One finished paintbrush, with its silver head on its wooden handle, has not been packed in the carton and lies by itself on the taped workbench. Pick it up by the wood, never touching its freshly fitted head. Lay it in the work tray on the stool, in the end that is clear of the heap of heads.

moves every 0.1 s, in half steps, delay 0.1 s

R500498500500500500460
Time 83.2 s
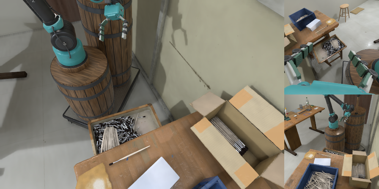C556 R474624412497555416411536527116

R501498484500504500460
R500496460498510499460
R503494435498506496500
R506494415494494494460
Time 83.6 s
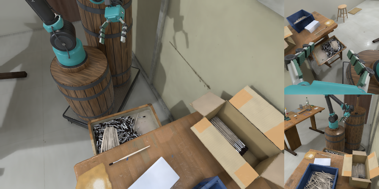C556 R474624404494554416412537530097

R506494415492480494460
R507494428487470494460
R505496438484466495462
R505498441482466495500
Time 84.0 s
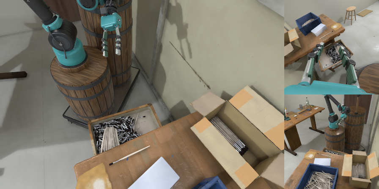C556 R476623387512548413410542511039

R506498440479468496500
R508498438475470498500
R509498436471472500500
R507498435469474503500
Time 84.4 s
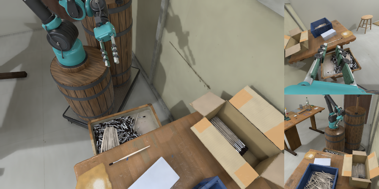C556 R477623373532532411411543484030

R507500435470478506500
R509502436470480509500
R509502436469482511500
R509504436470482513500
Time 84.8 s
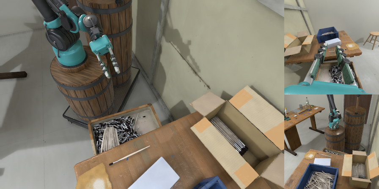C556 R479624358544514411413531461030

R509506436470482516500
R507506435472484517500
R508508433476482518500
R511510433478480519500
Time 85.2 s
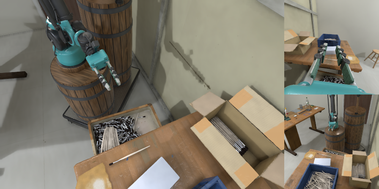C556 R481625343556502417417510445030

R510512435480480520500
R511516436485478523500
R511518440487476523500
R511520443491476525500
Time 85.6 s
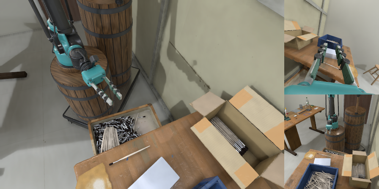C556 R484629329569502428428489431030

R512518446493474524500
R510518449496472524500
R510520452499472523500
R510520456502472523500
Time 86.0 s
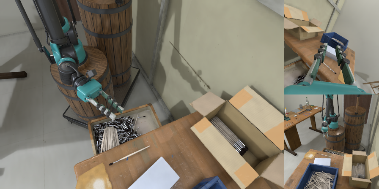C556 R486634317581513443447475419030

R510520459505472522500
R508522462505472522500
R510522463506472521500
R510522466507472522500
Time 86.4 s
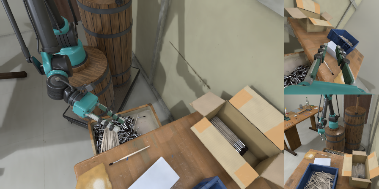C556 R489639308588529463471471409030

R509522468508470520500
R508522469509470518500
R509524472511472519500
R511524476511472519500
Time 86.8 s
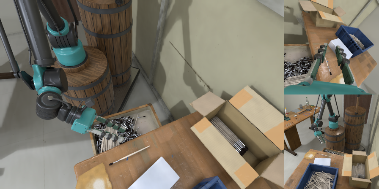C556 R491645301588545485496476403030

R511524476511470519500
R510526478511470519500
R510528478512472518500
R513532477512472518500
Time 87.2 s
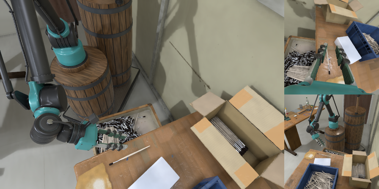C556 R493652296582557509521486403030

R515540477512472518500
R517548478512474518500
R520552484510478514500
R522550493506486509500
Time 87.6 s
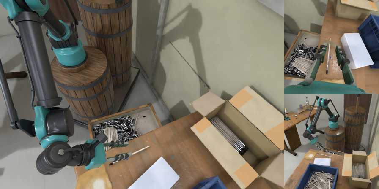C556 R497662291570565530541498409030

R516534498502492504500
R506512502
R501500503500500500500
R499496502
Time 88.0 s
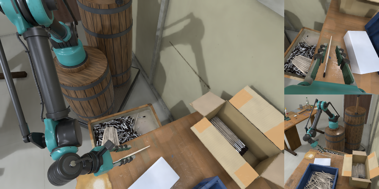C556 R499668291568566533544500410030

hold
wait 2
R498492503
hold
R498494503
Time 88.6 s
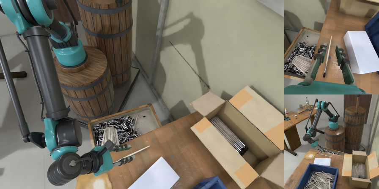C556 R499667291568566533544500410030

hold
hold
R506518509
R513538513
R516544513
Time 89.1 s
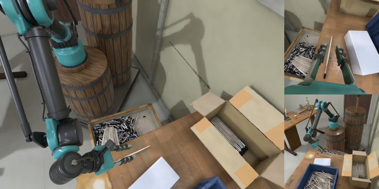C556 R501671292568566533544500410030

R512540510
R511536509
R507530507
R504522505
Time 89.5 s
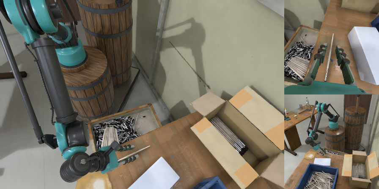C556 R504680294568566533544500410030

R502516504
hold
hold
R501498503500502500490
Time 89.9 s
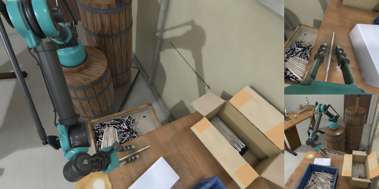C556 R504683294568566533544500410030

R501498503500502500490
R499498502500500500470
hold
hold
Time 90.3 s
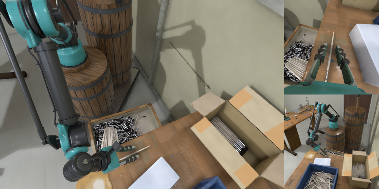C556 R504683294568565533543500410021

hold
hold
hold
R501494503
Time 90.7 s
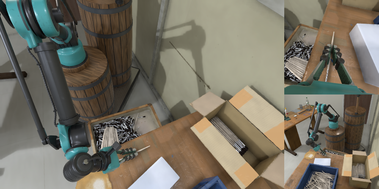C556 R504683294568565533543500410006

R501478503
R501458506
R504440508498502499500
R513428513498504496500
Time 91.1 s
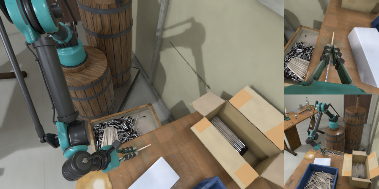C556 R505675295568566532543500410006

R527422520494510491500
R541420525490516486500
R552426530488518482500
R559434534488516482500
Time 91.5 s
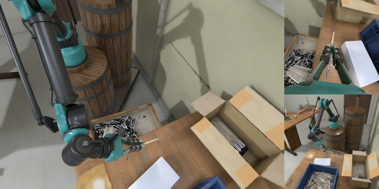C556 R513659299576561521533491406006

R561446535490512486500
R554460531492508490500
R531478518
R510490507
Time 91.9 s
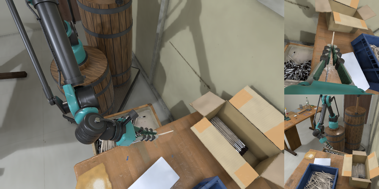C556 R524651305581557513526483405006

hold
hold
hold
hold
R517480514495512489500
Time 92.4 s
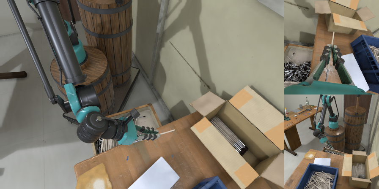C556 R524651305582556513527483405006

R537464524489522481500
R546458533488526475500
R546458533490526475500
R545458537492526473500
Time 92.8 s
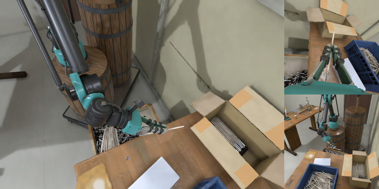C556 R534643311590542494506474404006

R546460540494524472500
R545464544497524472500
R545468549498524470500
R543472555501524469500
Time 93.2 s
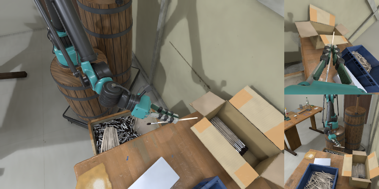C556 R545635322594520473479473406006

R540478560504524472500
R535486566508522474500
R532496571512522474500
R525510571515522477500
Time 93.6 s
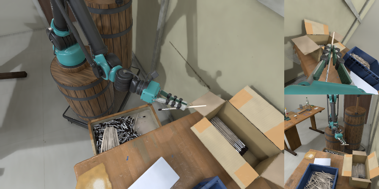C556 R552633334591505459461484409006

R517520569517522478500
R506524559518520483500
R501526549517516489500
R497526544515516491500
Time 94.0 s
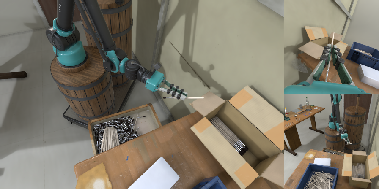C556 R554639347584500446446502416006

R495536544522520493500
R492548548525522495500
R488552547527522499500
R487554542529524503500
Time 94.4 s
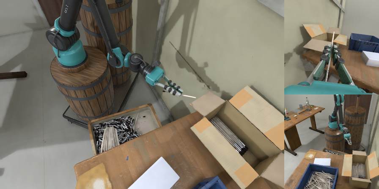C556 R553649357575507434434518427006

R484554535529524507500
R483554532528522512500
R483552525529520514500
R484550521529522514500
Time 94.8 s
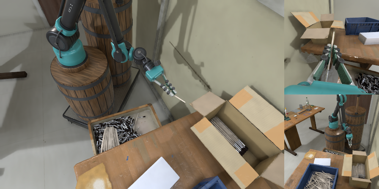C556 R549662364562527426421527444006

R483548515528522516500
R483546511527520518500
R484544506527518518500
R484544506527520518500
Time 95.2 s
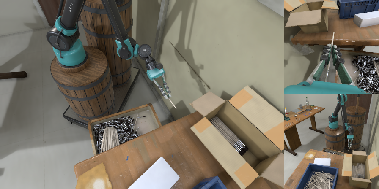C556 R546673366545549425411526463006

R483542503526520519500
R484540499526518519500
R483540496527518520500
R483540496528518519500
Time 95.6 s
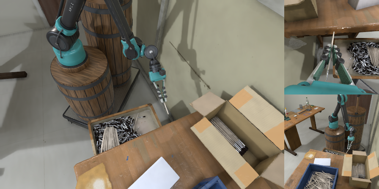C556 R542683366526568432403517481006

R484542492527518518500
R483546489527518518500
R481554482528518519500
R477564473528518516500
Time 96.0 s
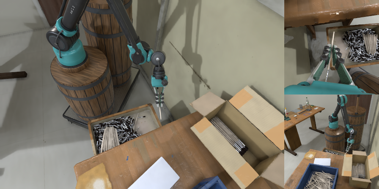C556 R539694363507583445400506497006

R477576463519514510500
R477584456510510507500
R477586451505506503500
R480584451
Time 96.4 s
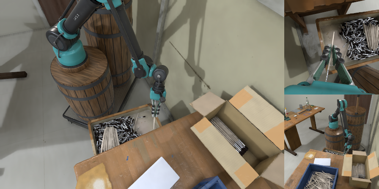C556 R534713353498589454400500505006

R484578456
R489572462502500501500
R493564471
R494556479
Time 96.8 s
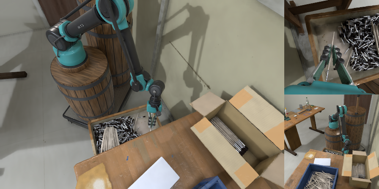C556 R531730345497589455400499505006

R497548486
R499540490
R499530494
R498520499
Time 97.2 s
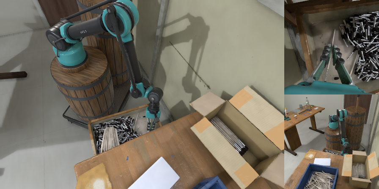C556 R531740342497589455400499505006

R498508499
R500502500
hold
hold
R500500500501500498520
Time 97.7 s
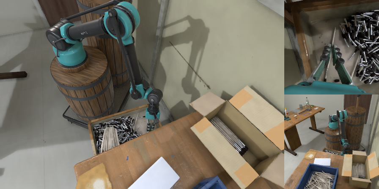C556 R531741342497589455400500505006

hold
R500500500500500500500
hold
hold
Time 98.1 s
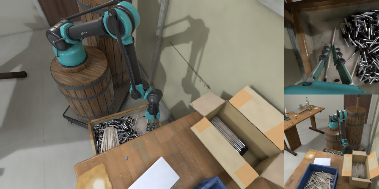C556 R531741342497589455400500505021

hold
R498488503
R499462509
R500434519500502500500
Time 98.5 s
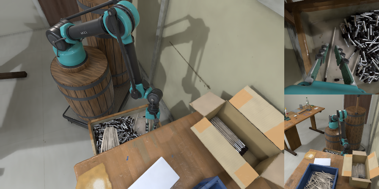C556 R531737343497589455400500505026

R501412532
R502404544500502500500
R502402552
R502406554
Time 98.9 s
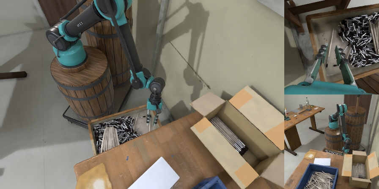C556 R531718351496589455400499507026

R503410557
R502422554
R501436546498498499500
R502456530498496499500
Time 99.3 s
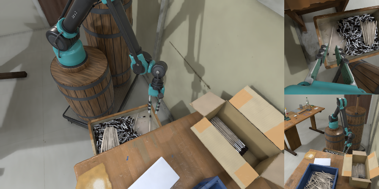C556 R532701363497589455400500506026

R500480514
R499494504
hold
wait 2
R500498500
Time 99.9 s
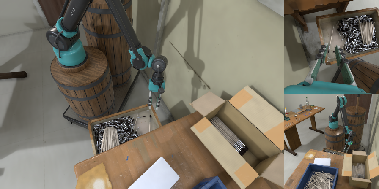C556 R532699364498589455400500505026

hold
R498498499
hold
R499498502
hold
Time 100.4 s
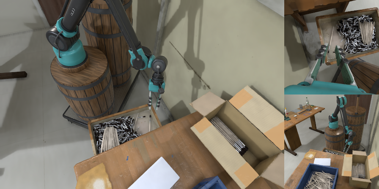C556 R532699364498589455400500505026

hold
hold
hold
hold
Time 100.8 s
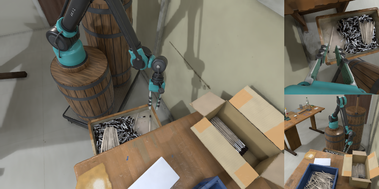C556 R532699364498589455400500505026

hold
hold
hold
hold
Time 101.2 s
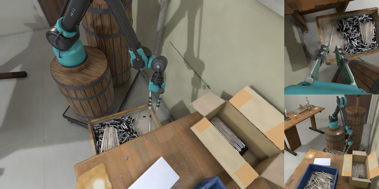C556 R532699364498589455400500505026

done
